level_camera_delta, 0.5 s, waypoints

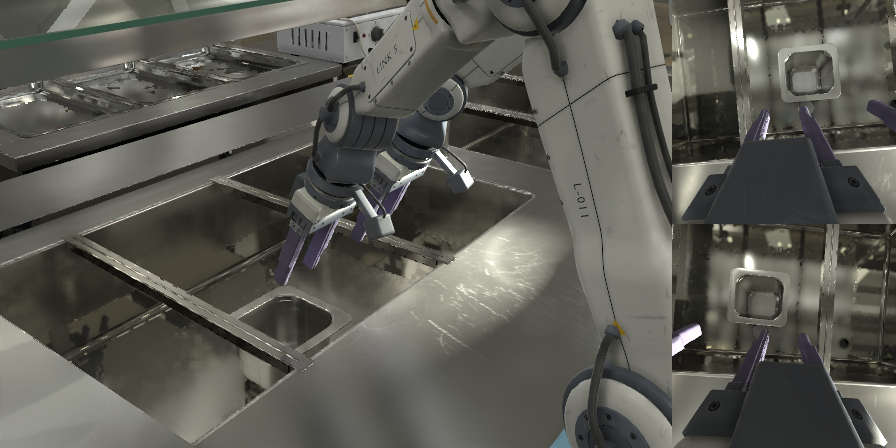R 47 434 876, -32 91 28, 65 0 76, 44. L -53 434 758, -32 91 28, 65 0 76, 44. Camera 1370, 0 44 90, 100 1 0

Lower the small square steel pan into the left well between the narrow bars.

done
